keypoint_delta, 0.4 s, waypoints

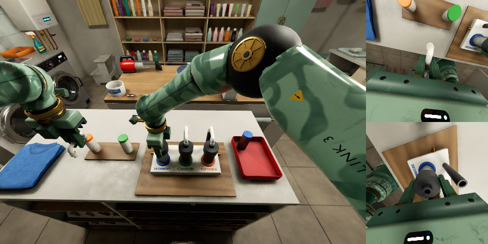R -89 460 313, 0 100 0, 7 0 100, 57. L -332 351 256, 0 100 0, 100 0 -2, 11. Base. Head 0 45. Camera 589, 0 71 71, 100 0 0

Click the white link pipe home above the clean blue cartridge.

R501498500497500487502498517 L500500500489500501512500500 B500500500 E499500
